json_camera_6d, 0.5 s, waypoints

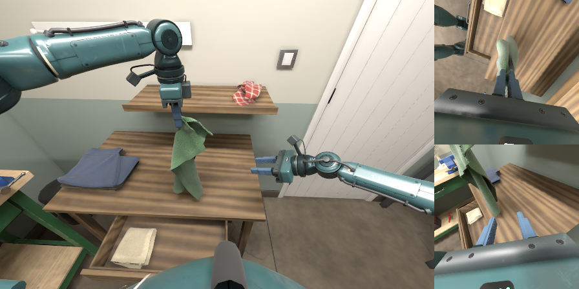R 141 75 572, -80 8 60, 46 -56 69, 44. L -113 -67 474, 0 77 64, -12 -64 76, 7. Base. Head 3 40. Camera 1435, 0 -77 -64
{"right": {"position": [0.141, 0.075, 0.572], "rotation": [-0.389, -0.826, -0.408, 0.463, -0.558, 0.689], "gripper": 0.044}, "left": {"position": [-0.113, -0.067, 0.474], "rotation": [-0.992, 0.075, -0.096, -0.122, -0.639, 0.760], "gripper": 0.007}, "base": [0.000, 0.000, 0.000], "head": [0.052, 0.700]}

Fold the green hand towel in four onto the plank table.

{"right": {"position": [0.094, 0.008, 0.520], "rotation": [-0.329, -0.795, -0.510, 0.308, -0.601, 0.738], "gripper": 0.041}, "left": {"position": [-0.113, -0.067, 0.474], "rotation": [-0.992, 0.077, -0.097, -0.124, -0.639, 0.759], "gripper": 0.004}, "base": [0.000, 0.000, 0.000], "head": [0.052, 0.700]}
